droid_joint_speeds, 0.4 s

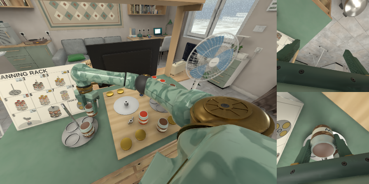R joints 82 30 -63 78 120 -121 -24, 585 -174 82, -5 16 -99, -94 -33 0, 54. L joints 90 64 -36 127 153 -153 120, 444 315 309, 43 0 -90, -1 100 -1, 110. Torso joints 244. Base. Head -52 39. Camera 160 -67 490, 48 -61 -63, -78 -62 0

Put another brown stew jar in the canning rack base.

[0.02, -0.21, -0.04, -0.11, -0.01, -0.01, -0.10, 0.63, 0.00, 0.00, 0.00, 0.00, 0.00, 0.00, 0.00, 0.00, 0.000, 0.000, 0.000, 0.000, 0.00, 0.00]
